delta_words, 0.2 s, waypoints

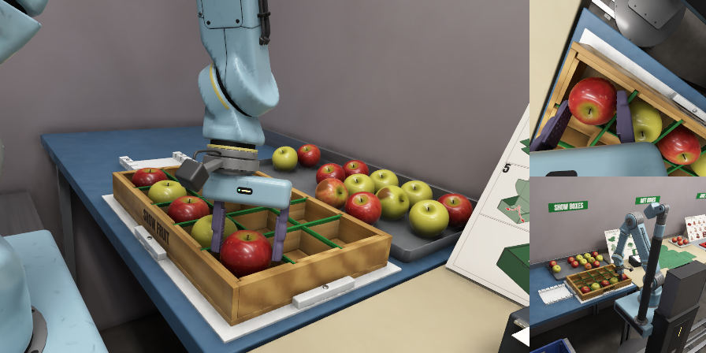R -36 234 452, -4 97 -26, -99 0 16, 64. Base. Camera 299, 2 30 95, 100 -8 0

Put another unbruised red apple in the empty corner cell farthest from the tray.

R down 7 tipaway 0 close 4 B500500500
